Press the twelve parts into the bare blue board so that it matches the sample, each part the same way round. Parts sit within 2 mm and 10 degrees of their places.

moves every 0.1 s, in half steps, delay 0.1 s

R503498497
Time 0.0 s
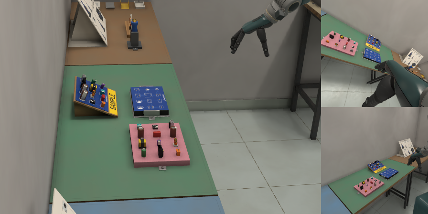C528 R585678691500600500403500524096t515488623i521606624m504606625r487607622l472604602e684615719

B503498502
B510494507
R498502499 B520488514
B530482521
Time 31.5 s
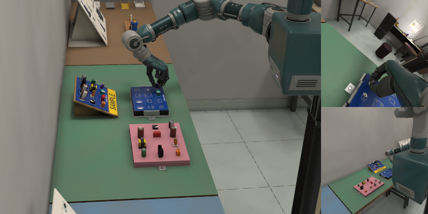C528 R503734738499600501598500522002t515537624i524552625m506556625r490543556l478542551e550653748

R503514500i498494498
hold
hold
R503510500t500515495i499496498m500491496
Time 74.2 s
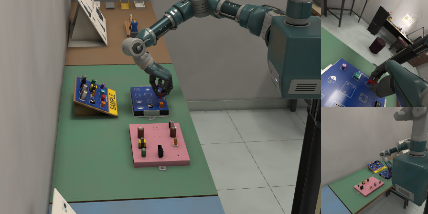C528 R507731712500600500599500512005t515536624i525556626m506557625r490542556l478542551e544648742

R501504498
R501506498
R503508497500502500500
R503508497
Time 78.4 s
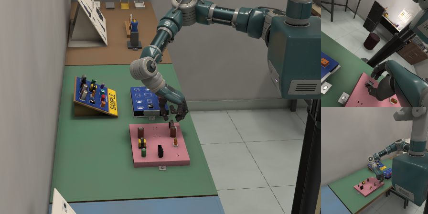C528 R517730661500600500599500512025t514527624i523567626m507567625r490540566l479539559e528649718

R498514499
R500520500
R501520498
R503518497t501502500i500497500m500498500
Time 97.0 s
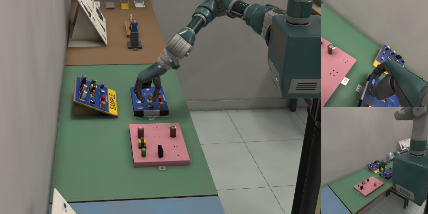C528 R495726685500600500400500493025t515527625i523567626m506567626r490540564l479539558e563652757

R499498374502498501500
R499496374502496501500
R500500372
R499500374500498500500
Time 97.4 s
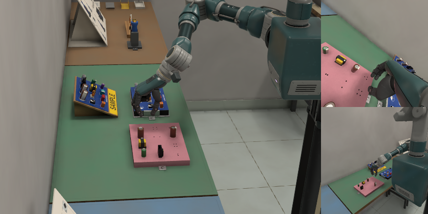C528 R495725661500600500400500491025t515527624i523567626m506567625r490540566l478539559e542650739

R499500374500498500500
R499500374500496500500e445506388
R499504377e455504389
R500508391499498502500e467512399
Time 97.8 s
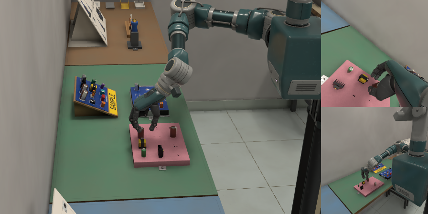C528 R494726630501600500401501489025t515527624i523567626m506567625r490540566l479539559e527652716

R499514411500498503500
R501514443
R502514470
R503512490
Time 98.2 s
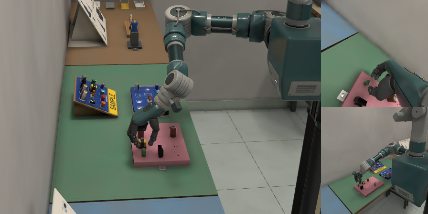C528 R494729614500600501401500488025t515527624i523567626m506567625r490540566l479539559e522655697

R501506498
hold
R501500498
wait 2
R501502498
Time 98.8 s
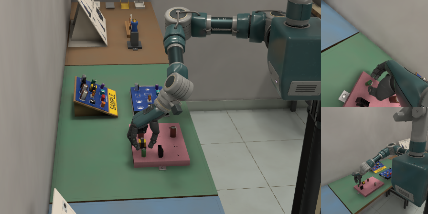C528 R494730613500600500401500488025t515527624i523567626m506567625r490540566l479539559e522656696

R501506498500498500500
R503512497
R503514497
R503516497
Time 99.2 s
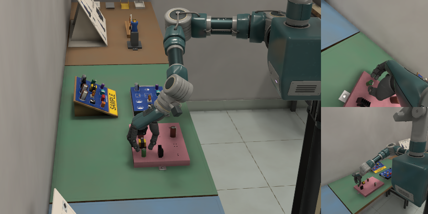C528 R494731613500600500401500487025t515527624i523567626m506567625r490540566l479539559e522657696

R501514498t500503500i500495500m500497500
R501508498t500505500i500493500m500495500
R501504498i500493499m500495500
Rt500504500i500493499m500495500
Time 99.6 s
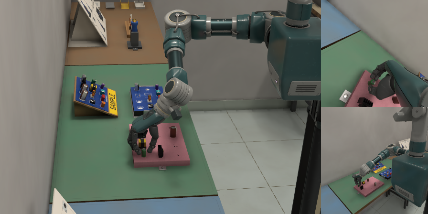C528 R494734613500600500401500487018t515530624i523562626m506564626r490540566l479539559e522659695

Rt500504500i500494500m500495500
Rt500504500m500495500
Rt500499500i500501500m500494500
Rt500502499i500499499m500499499
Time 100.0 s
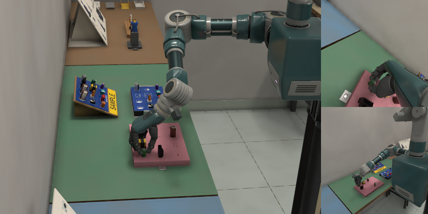C528 R494735613500600500401500487010t515532625i524557626m506558626r490540566l479539559e522659695

Rt500507498i499495498m500498498
Rt501512497i499493498m500497498r500500497l500500497
Rt501510498i499494499m500497499l501500497
Rm500496499r500500497
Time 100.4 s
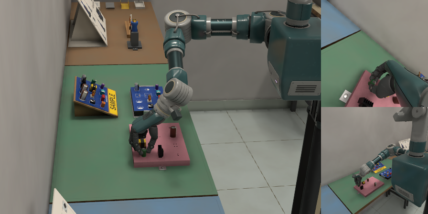C528 R494735613500600500401500487009t515533624i524556625m507558625r490540564l478539558e522659695

R504494498t501509497i499494498m499495498r500500497l501501498
R503488500t501510497l501500498
R502474504500502500500r500500497l500500498
R503462513500506500500r500500497l500500498
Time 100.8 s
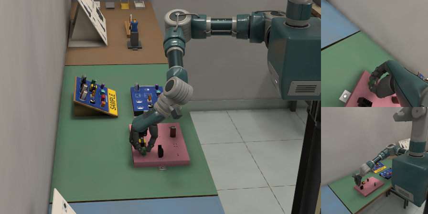C528 R494733613500600500401500488008t515533624i524556626m506557625r490540561l479540555e522658696

R503456537500514500500t502511497l500500498
R501456564500524500500r500501497l500501498
R502464591500534500500l500501498
R501476608500540500500t502512496i498493497
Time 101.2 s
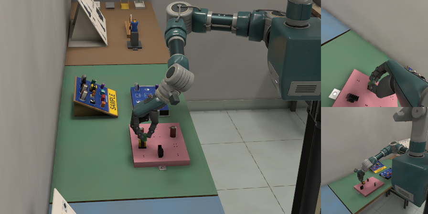C528 R494725621500600500400500498008t515534624i524556626m506557625r490540558l479540553e523653702

R502488616500544500500t502513496m500494497r500501499l500501499
R503496618501544498500
R503500618501544498500r500501499
R502500619503546500500m500495498r499501499
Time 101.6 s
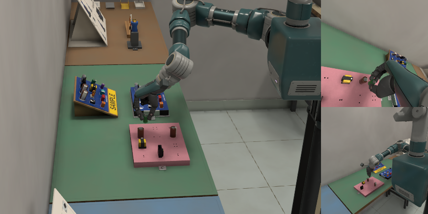C528 R494721646500600499404500529007t515534624i524556625m506557625r490542557l478541551e529651719

R502498619503546500500
R502498619500544500500
R502500619500544500500
R502500619501544498500
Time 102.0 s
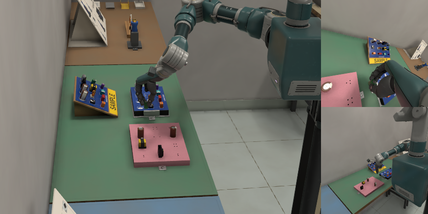C528 R494721675500600499422500562008t515534624i524556625m506557625r490542556l478542551e538651735

R502500616503546500500
R502498616502546501500
R501498618502544501500e551496545
R501498618501544498500
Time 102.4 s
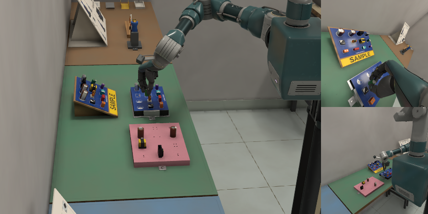C528 R494722702500600500447500585008t515534624i524556625m506557625r489542556l478542551e549652747

R502504616501544498500
R503510612502542501500
R503514596502536501500
R502518575500528500500
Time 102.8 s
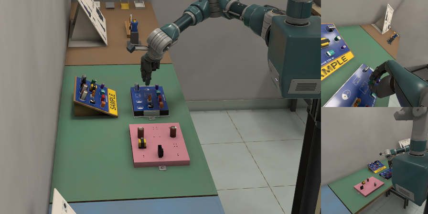C528 R494723724500600500473500596008t515534624i524556625m506557625r489542556l478542551e559652755

R501518545500518500500
R500514521502510501500
R500510506
R503506500
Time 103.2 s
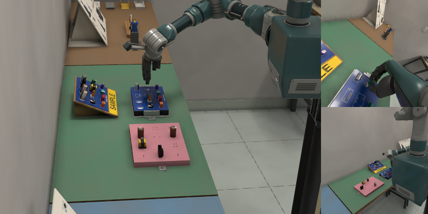C528 R494727736500600500489500599008t515534624i524556625m506557625r489542556l478542551e562654757

R503502497t503512496i498492497r500501500
R503500497
hold
hold
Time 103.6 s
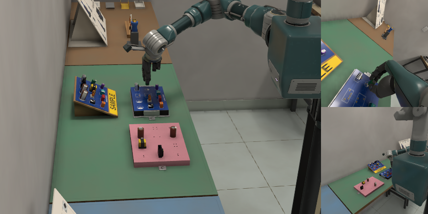C528 R494728736500600500488500599008t515534624i524556625m506557625r490543556l478542551e562654756

hold
R501502498501506498500
R503506500503510500500
R501510498502510501500
R502510501502510501500
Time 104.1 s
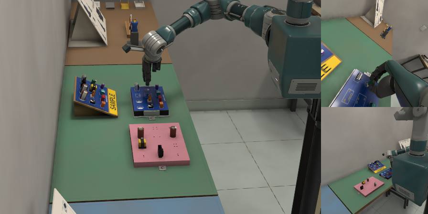C528 R494729736500600501492499600008t515534624i524556625m506557625r490543556l478542551e561655756

R503508500
R501508498500502500500
R501508498
R501506498
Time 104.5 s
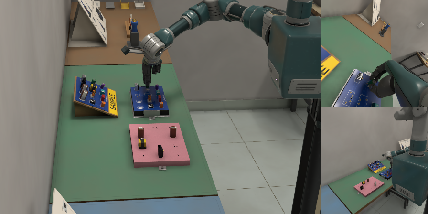C528 R494731736500600501497499600008t515534624i524556625m506557625r490543556l478542551e559656755

R503506497
R503506497
hold
R503504500
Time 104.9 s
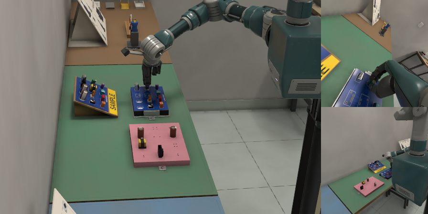C528 R494732736500600501497499600008t515534624i524556625m506557625r490543556l478542551e559656755

hold
hold
R503508497t503515495i498491497m500494497
R503510497t503521493i498488496m499491496
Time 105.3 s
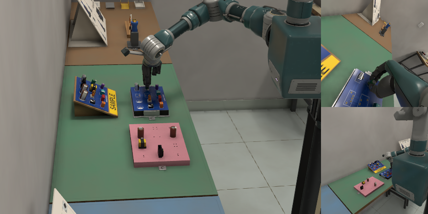C528 R494732736500600501497499600008t515534624i524556625m506557625r490543556l478542551e559656755

R504512498
R504514498i497488495
hold
hold
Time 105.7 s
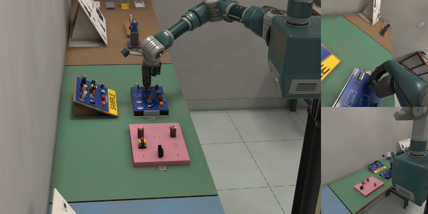C528 R493733736499600501497499600006t515535624i524555626m505557625r490543556l478542551e559657754

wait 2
R506504500t502511497i499494498m500496498
R506502500t500499500i500499500m500499500
Ri500501500m500501500
R504500498t500499500i500502500m500502500
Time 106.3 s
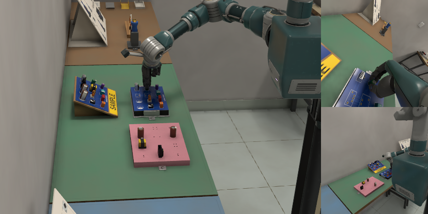C528 R493734736499600501497499600009t515533624i524556626m505557625r490543556l478542551e559657754

R504498498t500499500i500502500m500503500
R504496498t500498500i500503500m500503500
R504492498t500494499i500508499m500506500r500498503l501498502
R504486495m501505500r500497504l501498503
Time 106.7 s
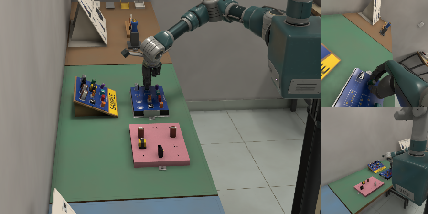C528 R494734736500600501497499600013t515531624i524559626m505560625r490543556l478542551e559657755

R504474485t500498500i500505500r500498507l500498505
R509462471t500499500i500503500m501503500l500499504e494482498
R516460440500498500500t500497500i500505500m500505500r500500504
R525464411t500496500i500504500m500505500l501500502
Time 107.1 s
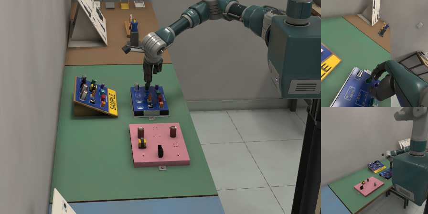C528 R495727732500600501497499600024t515527624i524566625m506566625r490540563l478539557e559654755

R530478392500498500500r500500502
R534490382500496500500r500500502l501500502
R535498378l500500502
R536500376498496499500
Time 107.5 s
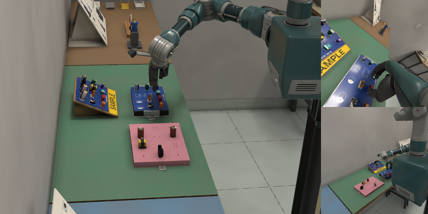C528 R501723708499600501494499600031t514523624i524570625m506570625r490540566l479539559e551654748

R536502376
R535500378500496500500
R533500379
R533500379498498499500
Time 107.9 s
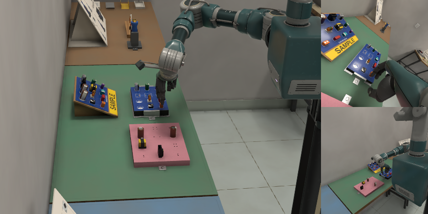C528 R509724682499600501492499600031t514523624i524570625m506570625r490540566l478539560e537657733

R533502379498496499500
R534502382
R529506397500498500500
R524512416500498500500
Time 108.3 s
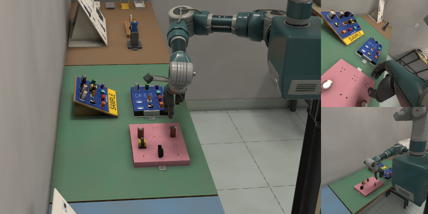C528 R516724656500600501490499599031t514523624i524570625m506570625r490540566l478539560e526659711

R517514446
R510512472
R505508491
R503506497
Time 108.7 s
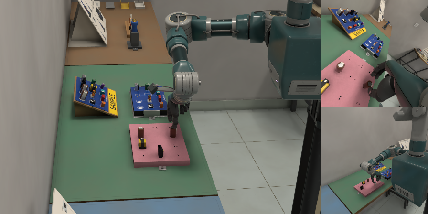C528 R519727646500600501489499599031t514523624i524570625m506570625r490540566l478539560e523661699

hold
R503500497500498500500
hold
hold
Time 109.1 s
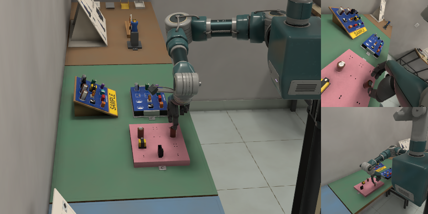C528 R519728646500600501488499599031t514523624i524570625m506570625r490540566l478539560e523662699

hold
hold
Re492374462
Re494350448
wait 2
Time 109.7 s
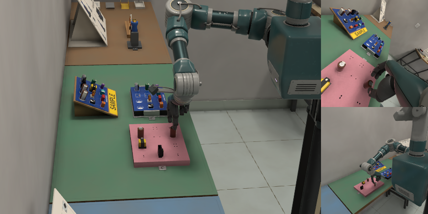C528 R518728646499600500488499599031t514523624i524570625m506570625r490540566l478539560e522644692

hold
hold
hold
R501502498498500499500
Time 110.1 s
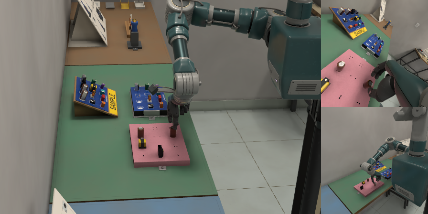C528 R519728646500600500488500599031t514523624i524570625m506570625r490540566l478539560e522643692

R500506500
R500512500
R500516500
R501518498
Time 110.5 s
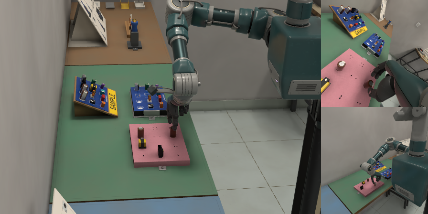C528 R518728646500600499488501599031t514523624i524570625m506570625r490540566l478539560e522644693

R501516498t501502500i500498500m500498500
R501510498t501504500i500496500m500495500
Ri500496500
Rt500503500i500496500m500495500
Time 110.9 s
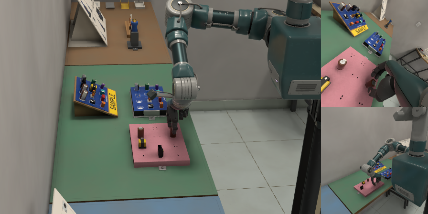C528 R518732646501600500488500599028t515525624i524568625m506568625r490540566l478539560e522646692

R503500497t500503500i500496500m500495500
Rt500503500i500496500m500495500
Rt500503500i500496500m500495500
Rt500499500i500496500m500498500
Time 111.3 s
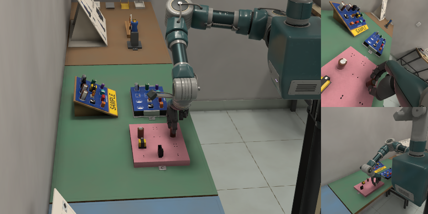C528 R518732646500600500488500599019t515528624i524563625m506562625r490540566l478539560e522646692

Ri500495500m500501500
Ri500495500
Rt500502500i499500500m500499500
Rt501509499i499498499m500495499r500500499l500500499
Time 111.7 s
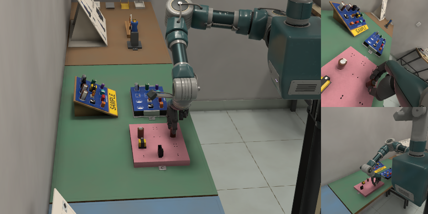C528 R518732646500600500488500599018t515527624i524558626m506562625r490540566l478539560e522646692

Rt501512498i499497499m500494498r500500497l501500497
Rt501511497i499495498m500495498
Rt501512496i499494497m500494497r500500497l501501497
Rt501514496i499493497m499493497r500500497l501501497
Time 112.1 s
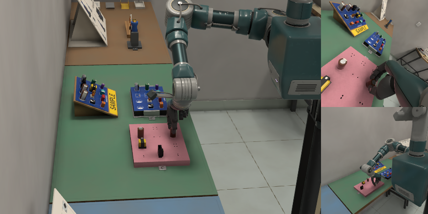C528 R518732646500600500488500599015t515529624i523559626m506560625r490540564l479539557e522646692

R503498500
R503494500r500500497l500500498
R501488498500502500500m500493497r500501497l500500498
R500476500500504500500
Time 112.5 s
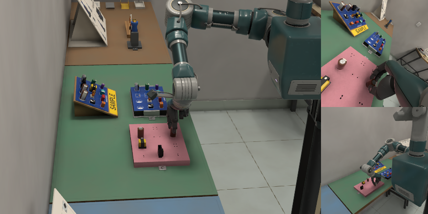C528 R518732646501600500488500599014t515530624i524559625m506560625r490540561l479540555e522646692

R496462507500508500500r500501497l500501498
R490456521500520500500e508464522
R480456536500534500500e511452527
R470464551500548500500r500501499l500501499e512468539
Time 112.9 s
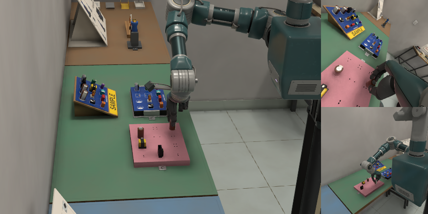C528 R517725648501600499496501600014t515530624i524559625m506560625r490541557l479541552e523641695

R463474563501558498500e513486553
R459488570503564500500
R459494570502566501500
R459498570502566501500t501515496i499493498m500492497r499501499
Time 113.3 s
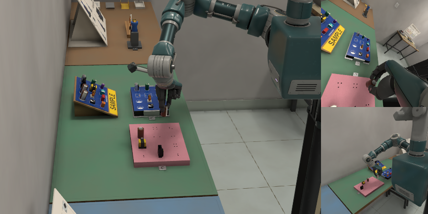C528 R510719660501600499531501595014t515530624i524559625m506560625r490542556l478542551e526636705

R459498570502566501500t501518494i498492497m500491496
R459500570502566501500t501520494i498491497m500490496
R459500568502564501500m499490495
R459504568502564501500
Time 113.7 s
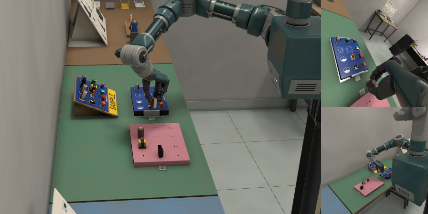C528 R499719678500600500577500564014t515530624i523559625m507560625r489543556l478542551e528640716

R460508566500562500500
R468514557499552502500
R477518543500540503500
R487518525502526501500
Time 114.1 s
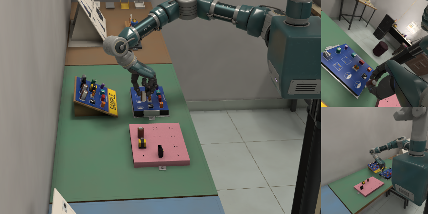C528 R491721691501600500596499528013t515531624i523559625m506560625r489543556l478542551e531645722

R494514510502512501500
R500510500t501516494i499492497m500492496
R501506498t500513496i499494498m500493497
hold
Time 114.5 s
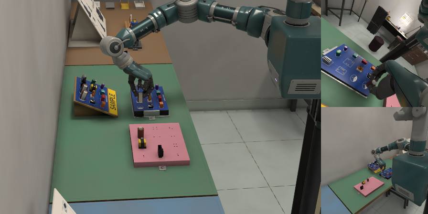C528 R488725696500600500599500512013t515531624i523559625m506560625r489543556l478542551e531647723

hold
Rt501513496
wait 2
R503504500500502500500
R504508501500504500500
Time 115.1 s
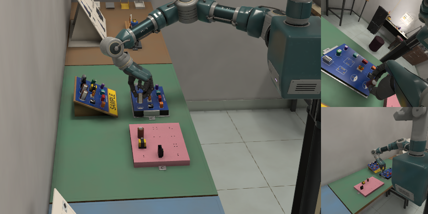C528 R488725696500600500599500512014t515530624i524559625m506560625r489543556l478542551e531648723

R504510501
R504510498500502500500
R504510498
R503508497
